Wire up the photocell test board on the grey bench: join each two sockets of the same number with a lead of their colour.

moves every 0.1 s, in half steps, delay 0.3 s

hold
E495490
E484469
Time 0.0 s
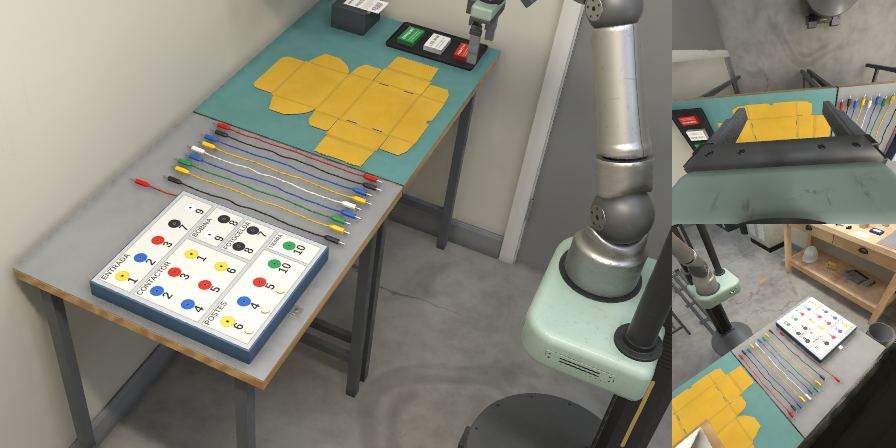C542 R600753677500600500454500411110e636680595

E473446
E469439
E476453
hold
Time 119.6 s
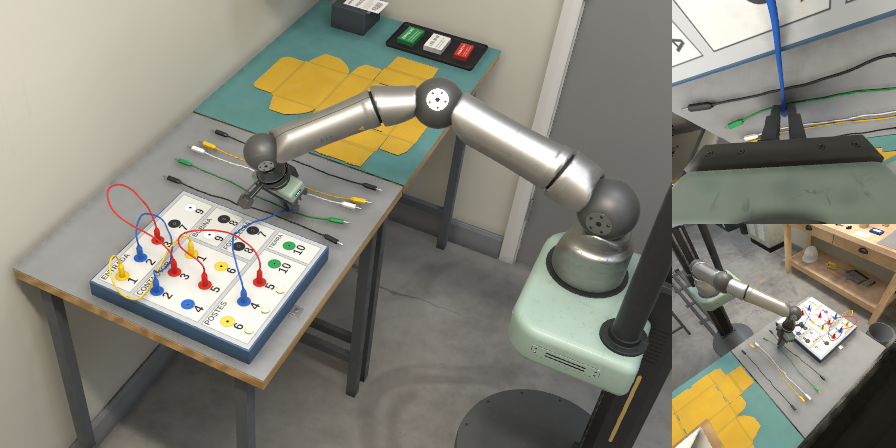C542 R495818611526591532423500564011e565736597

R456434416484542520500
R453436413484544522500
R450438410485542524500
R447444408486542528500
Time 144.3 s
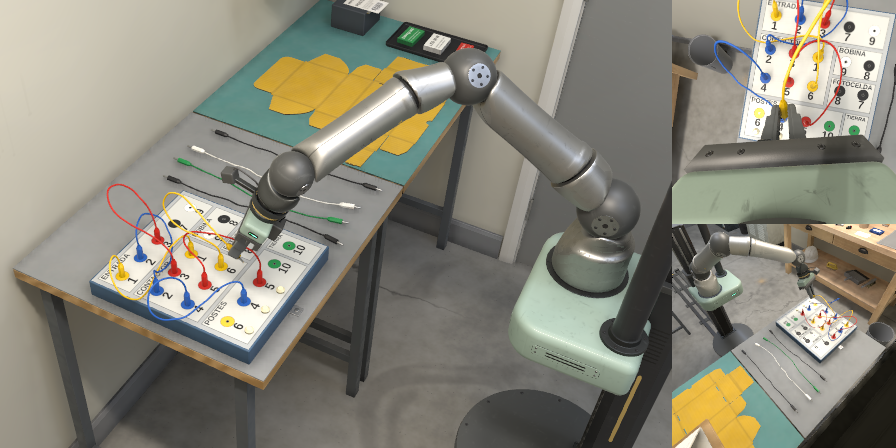C542 R468784535453588512524500597011e571705572

R502544482511504538500
R509552495511502538500e496508453
R509554497512502540500e485524463
R509552497511502537500
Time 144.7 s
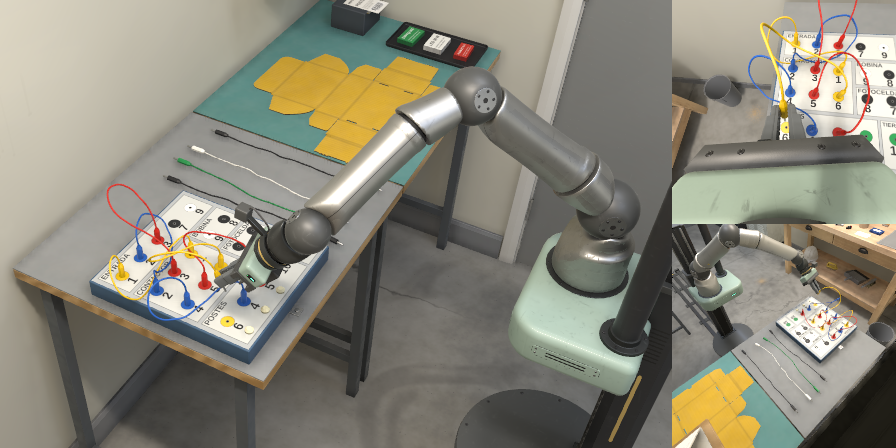C542 R464788522431570522530500595011e570704554

R509546495509500531500
R506538498507500519500
R502532499503500508500
R500526500
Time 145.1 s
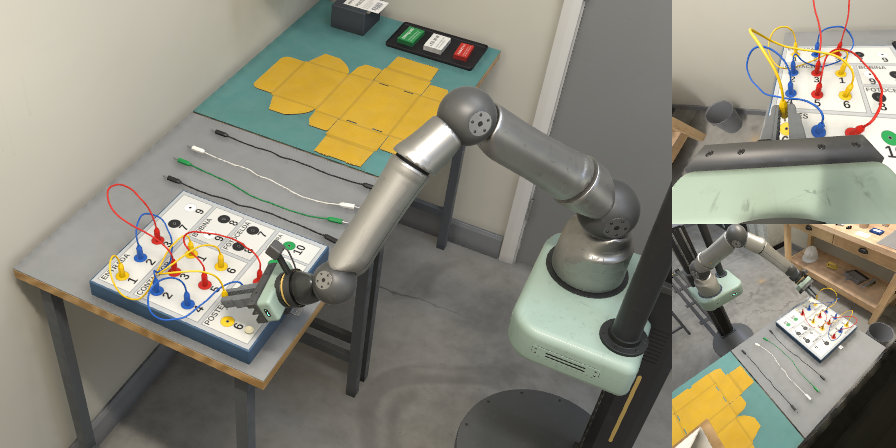C542 R466799521416546527531500595011e568708545

R500522500
R500514500
R500510500
hold
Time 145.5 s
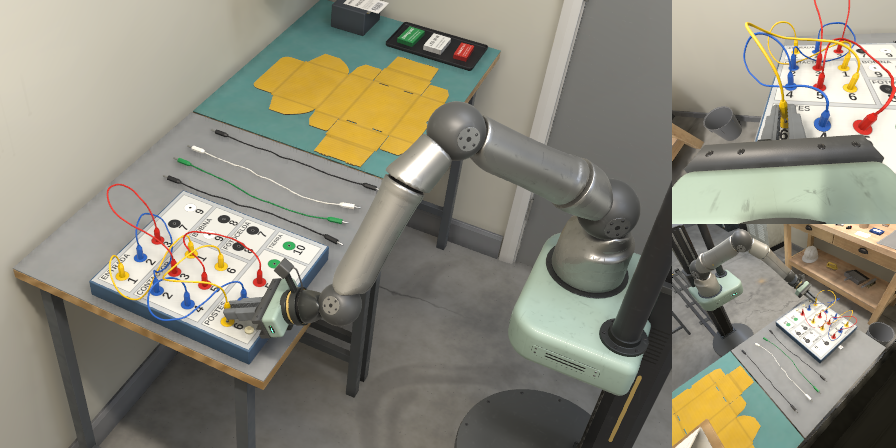C542 R466806521413541528531500595011e564714543

hold
hold
R502514499
R504524499499500496500
R504530499498500494500
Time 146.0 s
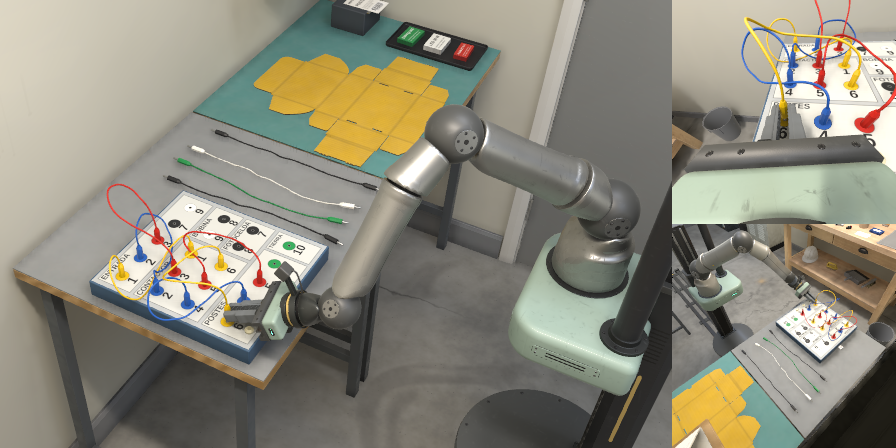C542 R466807521413540528531500595011e563716543

R506530498
R506530498
hold
hold
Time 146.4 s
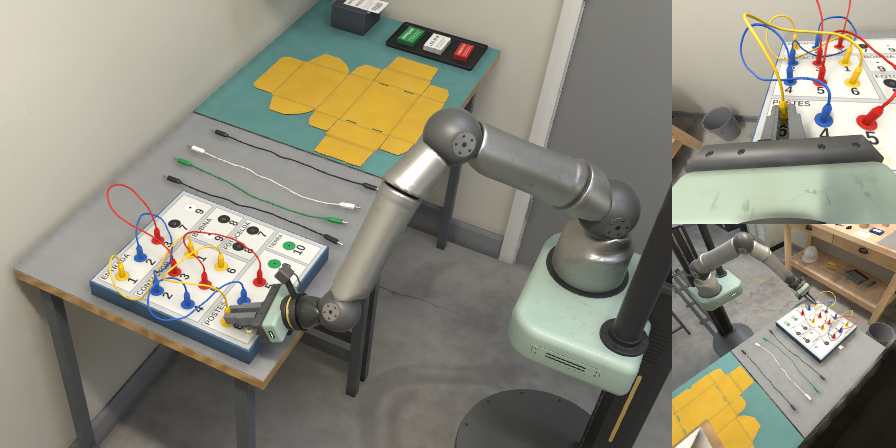C542 R466809521413540529531500595011e562717543

R502510499501500496500
R500500500499500498500
R498496501
hold
hold
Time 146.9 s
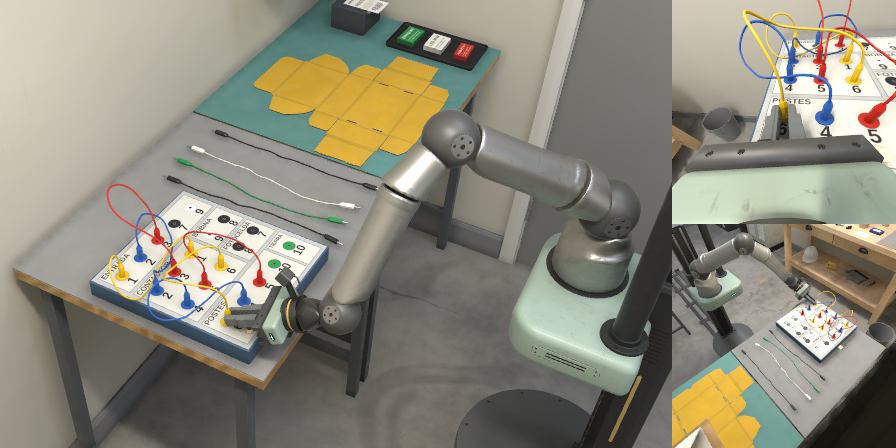C542 R466810521413539529531500595011e562718542

R500496500501500502510
R500496500501500502509
hold
hold
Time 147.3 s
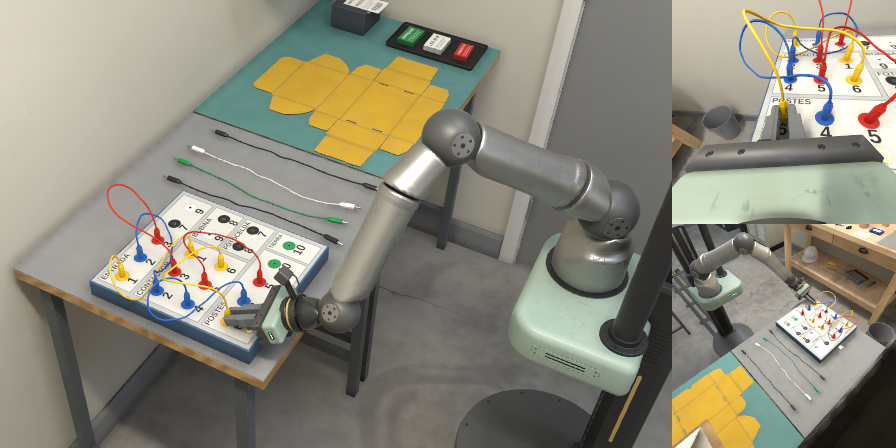C542 R466810521413541528531500595011e562717543

R502500499
R509496497
R521490493
R538480487
R555466483499500496500
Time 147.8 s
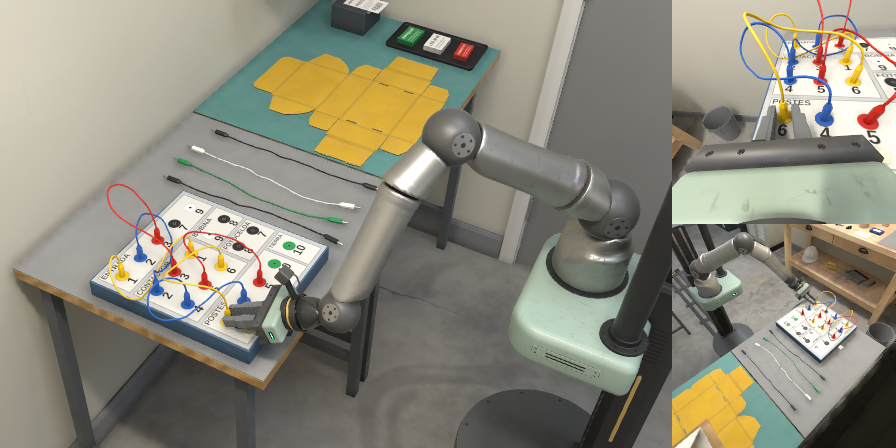C542 R466810521413540528531500595020e562717543

R566448481497500492500
R569436485496500489500
R565442509495502480500
R558454539493502473500
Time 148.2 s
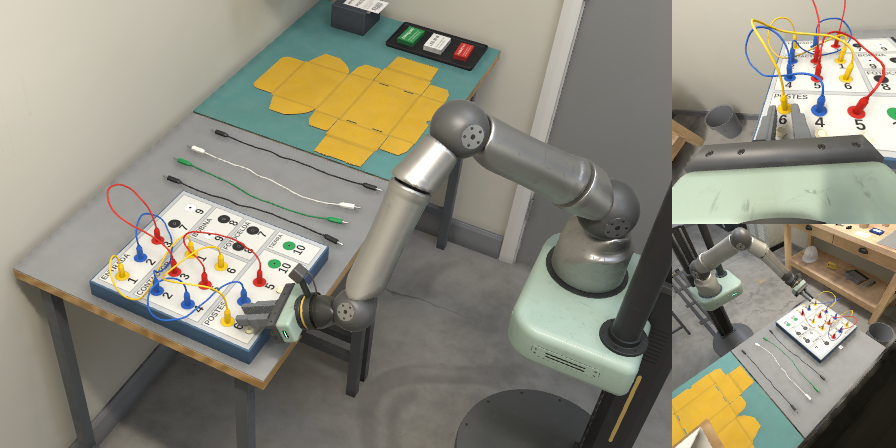C542 R473806519413540528531500595020e566711542

R545474575488502466500
R539488601487502462500
R534496611489502462500
R534496605487502462500
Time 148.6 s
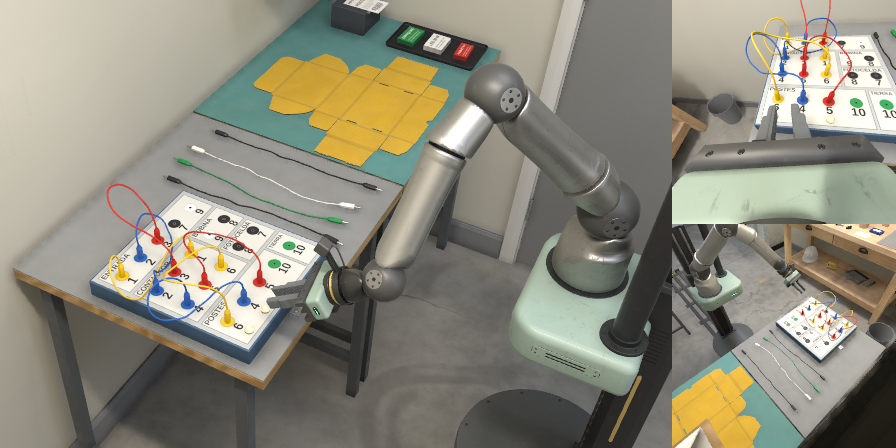C542 R489793520420553527531500595020e579694547

R531496595488502466500
R530494591489502468500
R530496591489502468500
R532498599488500466500
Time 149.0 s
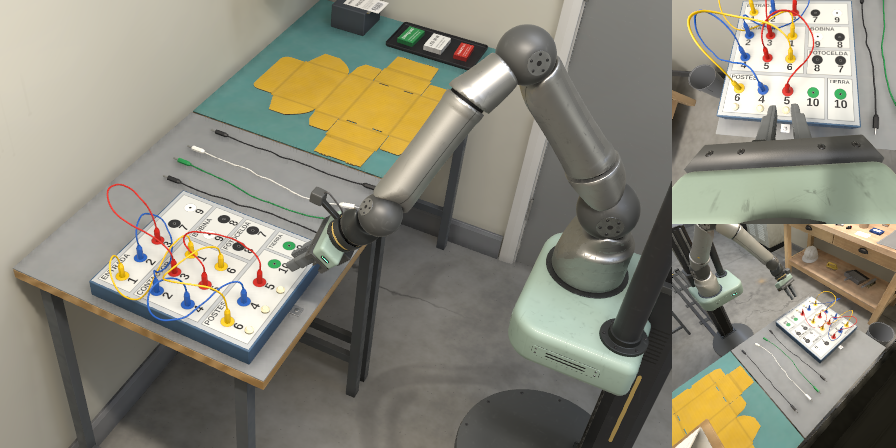C542 R497791543439576521533500594020e592684560

R535504602487500462500
R537510606486502460500
R538516610486502460500
R540518609486500460500
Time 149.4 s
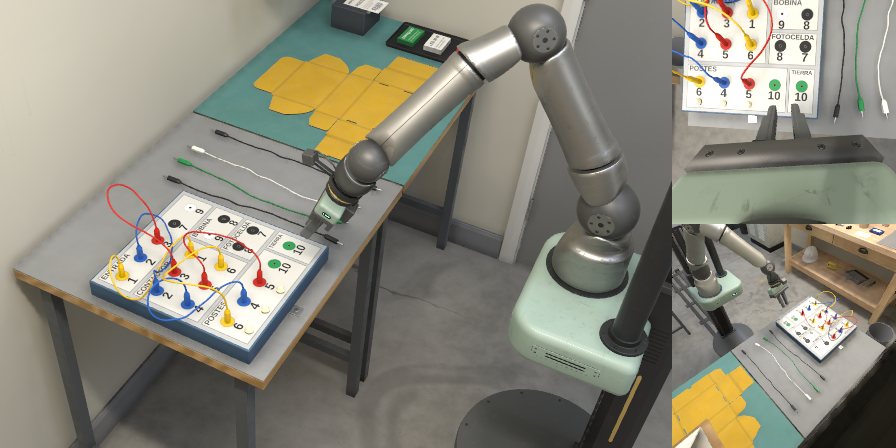C542 R504790563459590515534500594020e598683575

R540518609484500461500
R538516610484502461500
R538516610486502460500
R538518603486502460500
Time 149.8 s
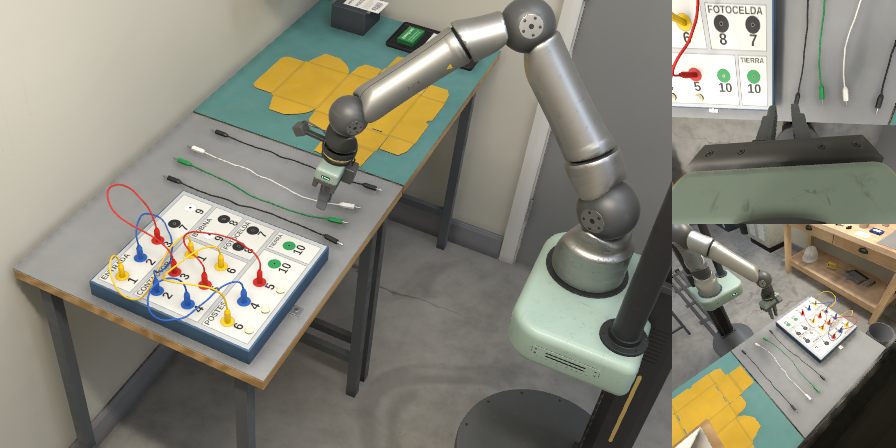C542 R512793587488599505535500594020e599691595

R538526584488500466500
R533534558490500472500
R525532529495500480500
R513524508499500490500
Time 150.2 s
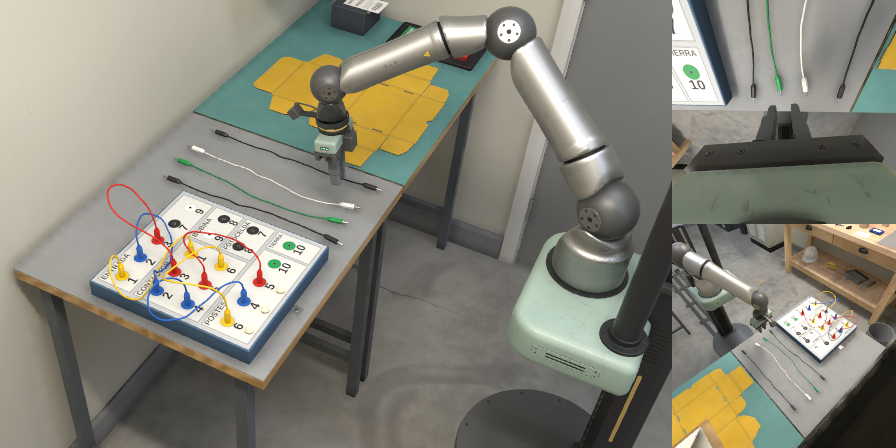C542 R521796611517598493537501593020e595705609

R506512498
R502506499
hold
hold
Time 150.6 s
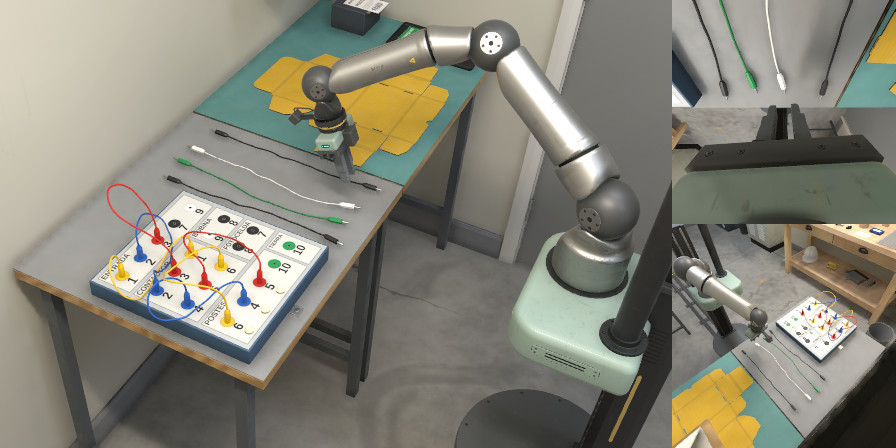C542 R526803619532594487537500593020e591713614

hold
R500510500497498492500
R497520499494494483500
R493534498489488470500
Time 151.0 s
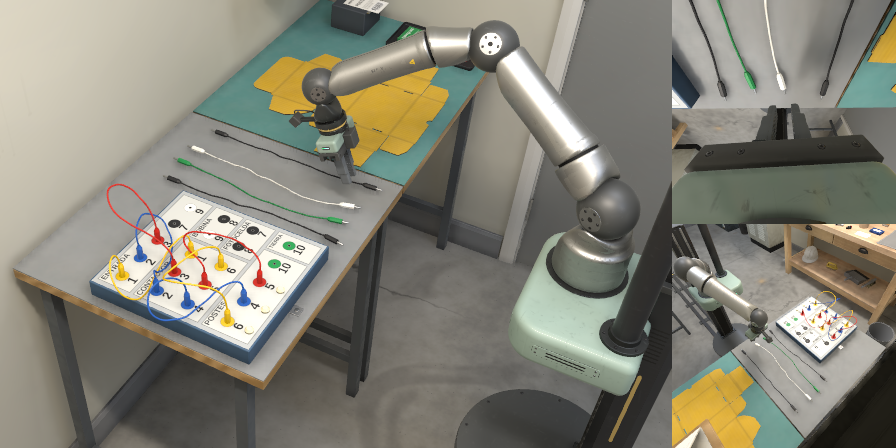C542 R527803619532594488537500593020e591714614

R495544498486484460500
R497550497488484460500
R499546498492484465500
R504542499494490477500
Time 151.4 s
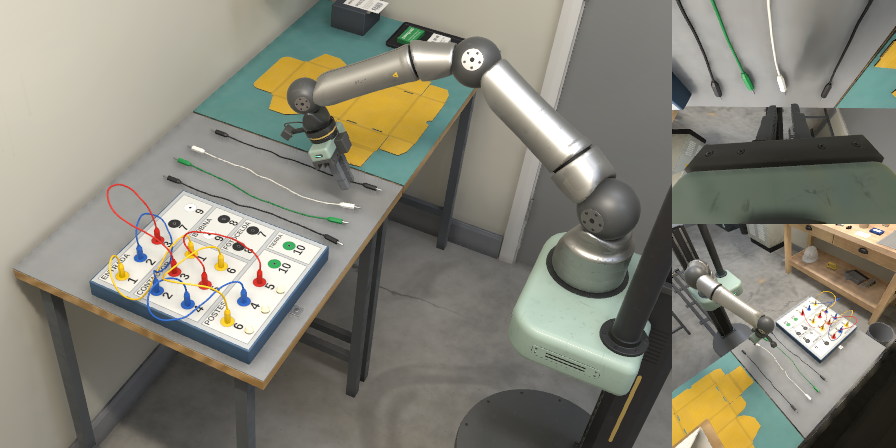C542 R526807619544589485532500595020e583723613

R508540497498496488500
R510526499501498496500
R506516498
R504508501
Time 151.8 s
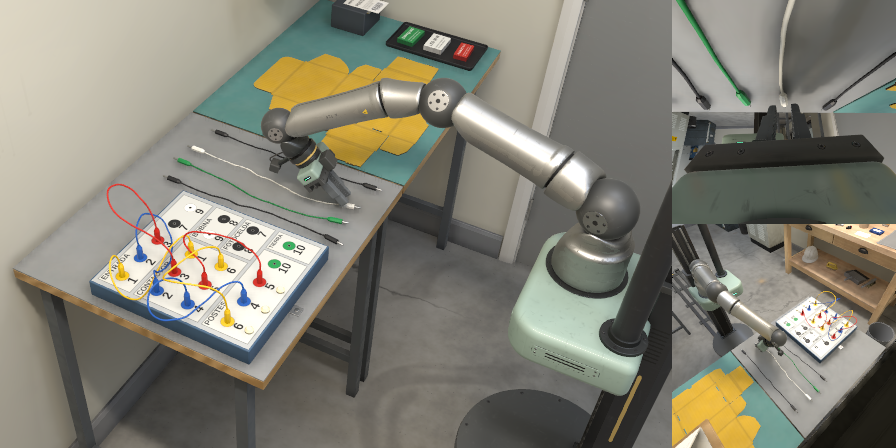C542 R526819618567573485522500598020e570744608

R503504501500500500480
hold
hold
hold
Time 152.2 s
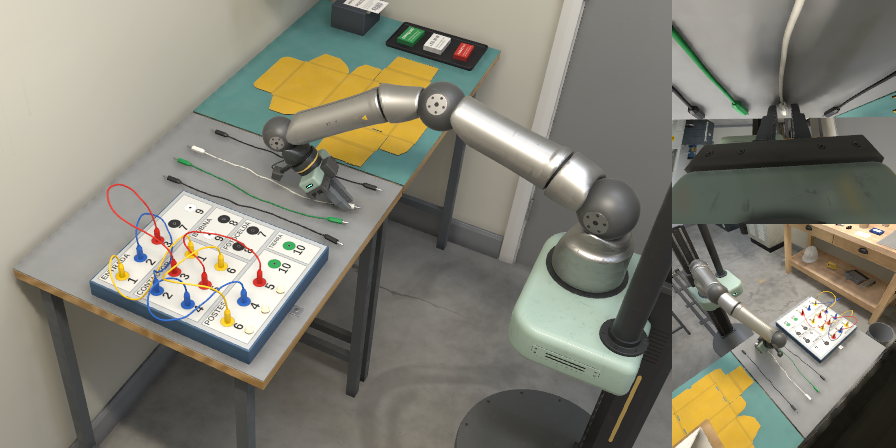C542 R527822618568572486521500598019e569746608

hold
hold
R501490497
R505474496
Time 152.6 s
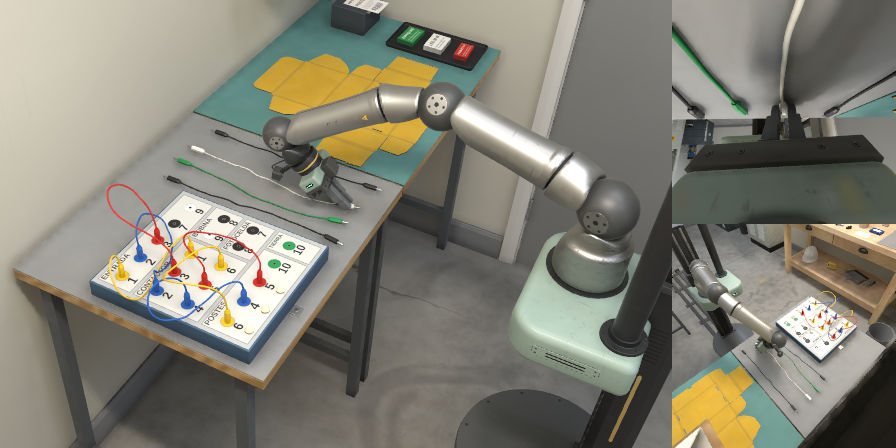C542 R527822618568572486521500598010e569746608

R512450492499500503500
R520434485500500506500
R530428477502502512500
R539426472504502518500
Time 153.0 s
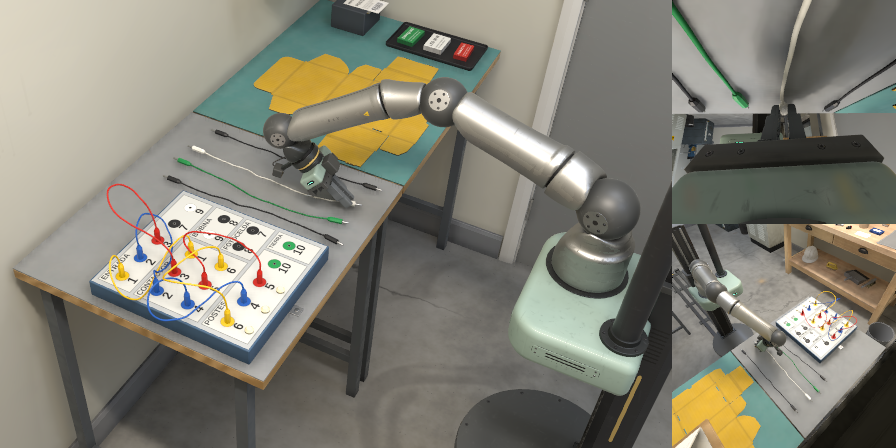C542 R528818617568572486521500598011e570743609

R548422466505504521500
R552416461505504526500
R554414460505504528500
R556414459506504530500
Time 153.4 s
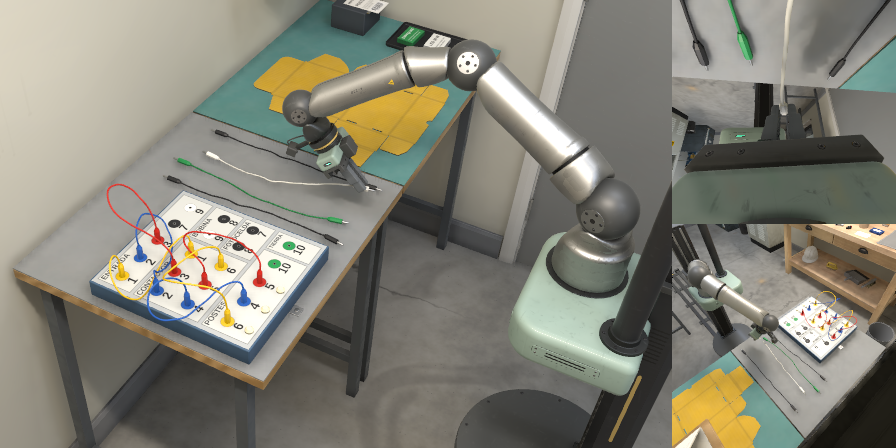C542 R536802612560579487522500598011e581723611

R556412459506504530500
R556412459505504528500e612402433
R552418461505502526500e611422440
R546424467506502523500e605442449
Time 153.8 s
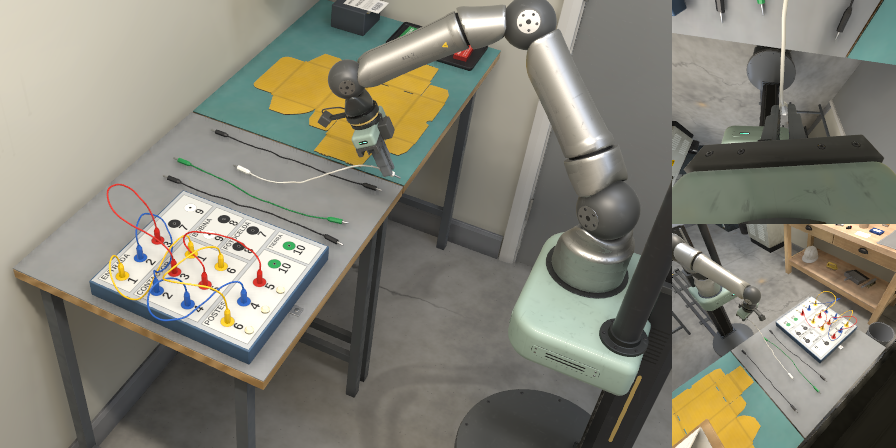C542 R548783603541591490525500597011e603696606

R538438474505502520500e589462456
R530450477503502514500e570476465
R523460481502502512500e558482471
R518466485501502510500e550488478
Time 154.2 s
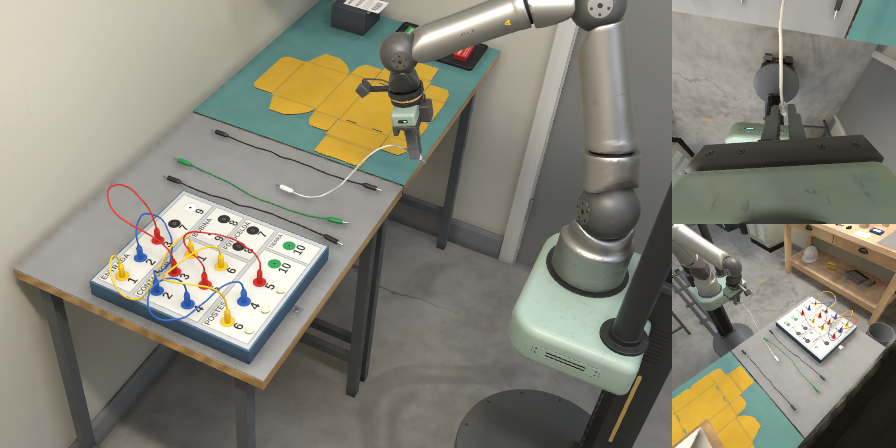C542 R559766595522597494526500596011e627678592

R506476487503502509500e533494491
R487486488503502509500e517502505
R458498489502502512500e490512533
R432510494502502512500e464526561
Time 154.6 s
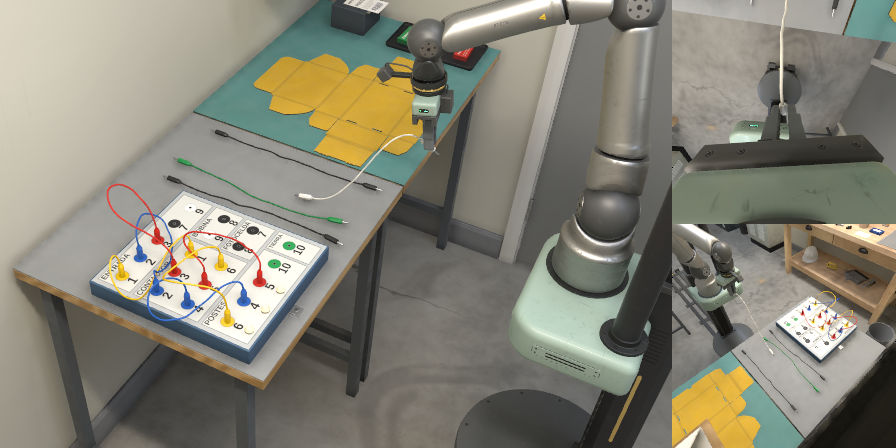C542 R563758591513599496528500596010e641673585

R411520495505504513500e443540579
R399524491505504515500e429544569
R391526491505504515500e419538541
R385528491506506517500
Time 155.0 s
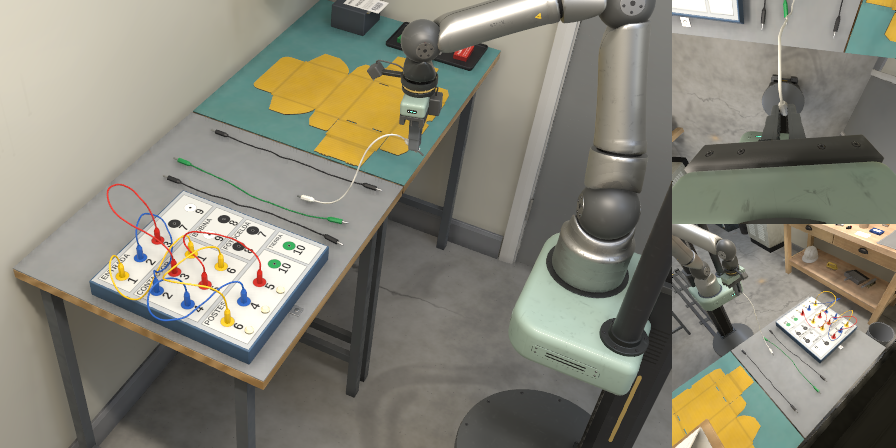C542 R553758589505600499530500596010e639676592

R380528491507506519500
R381528493507504519500
R381528493507504519500
R381526493507506519500
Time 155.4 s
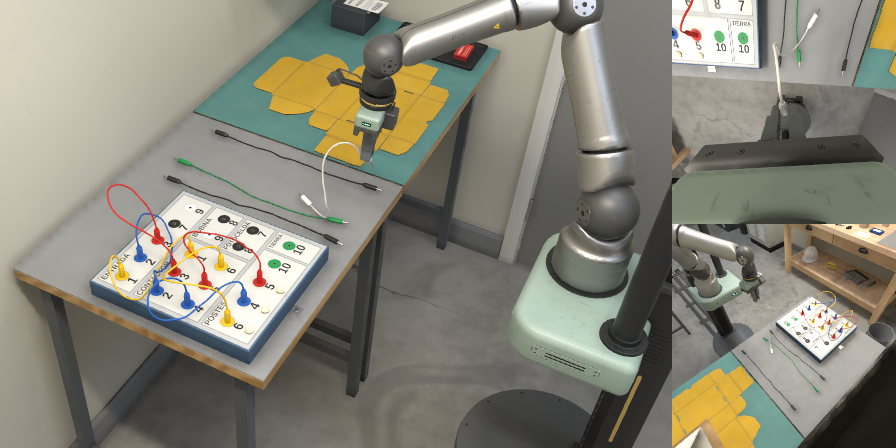C542 R528764587493600503533500594010e622685602

R381526493507506519500
R379526493507504519500
R379526493508504518500
R381526493508506518500
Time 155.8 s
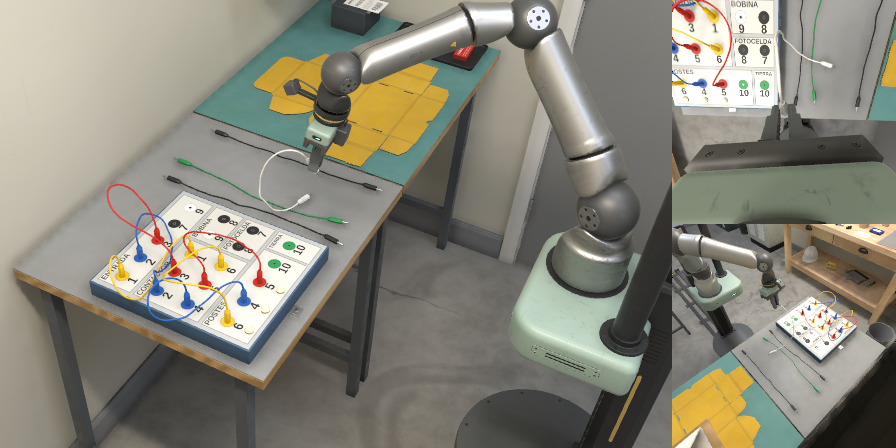C542 R502770585481598507537500593010e602693602

R382524495508506518500
R382524496508504518500
R390528494508504518500
R403532496509504520500
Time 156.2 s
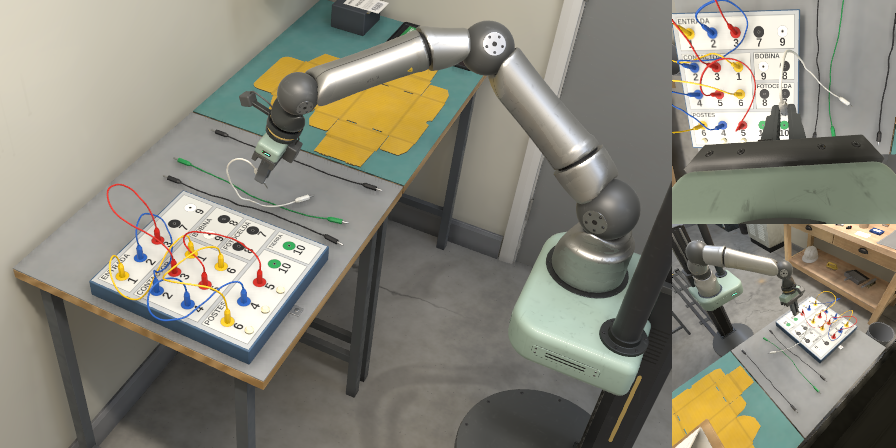C542 R476776583469594514540500592010e584705597

R434542498511504526500
R466556499514502529500
R489562500515500531500
R502566499514500529500
